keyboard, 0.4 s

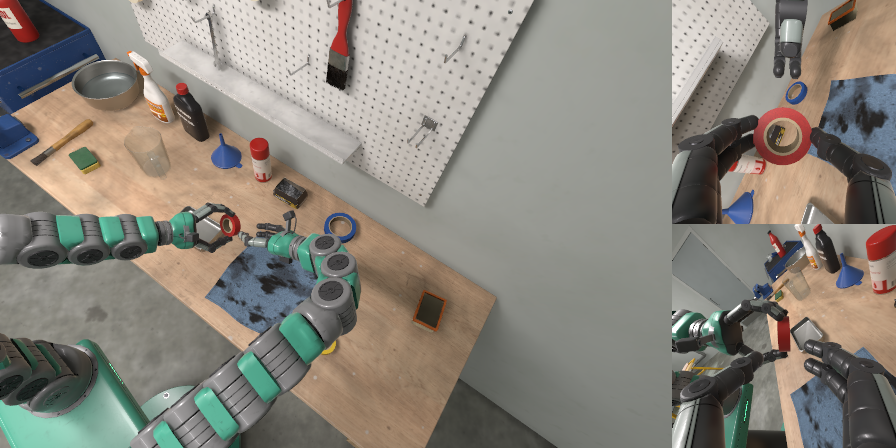R -146 828 459, -79 40 45, 61 57 56, 44, tips 0 -31 145, 12 30 146, -12 30 146. L -222 857 493, 80 43 42, -3 72 -70, 54, tips 0 35 145, 12 -35 146, -12 -37 146. Camera 1105, 7 85 51, 100 -8 0

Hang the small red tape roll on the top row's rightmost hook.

R> a22 f10 w15 x1 L> x15
